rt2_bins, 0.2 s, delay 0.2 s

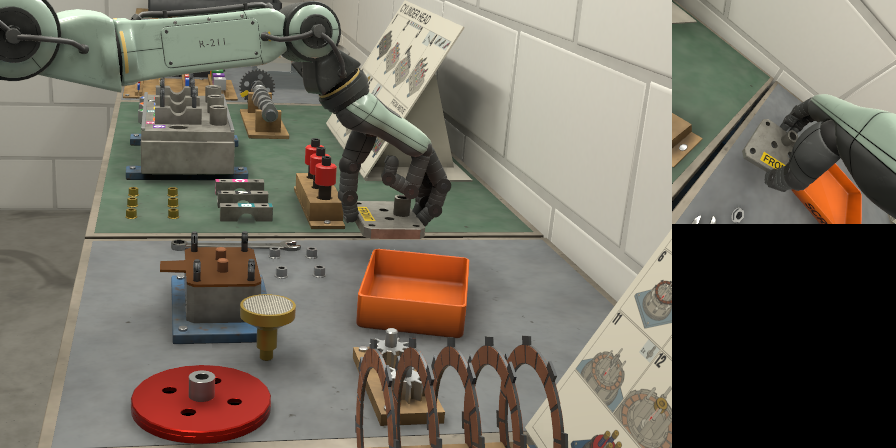R 620 444 68, -1 -1 -100, 89 45 -1, 74, tips 20 11 149, 31 104 150, 8 104 150, -14 51 68. Camera 911 -761 452, -27 91 -31, 95 30 5

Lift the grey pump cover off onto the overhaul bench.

0 128 128 117 128 128 128 123 128 128 128 128 128 128 128 128 128 128 128 128
